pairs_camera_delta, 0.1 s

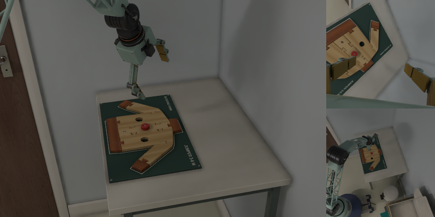R -35 -115 1500, 28 53 80, 48 -80 36, 176. Base. Camera 903, -3 -85 -53

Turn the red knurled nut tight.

done
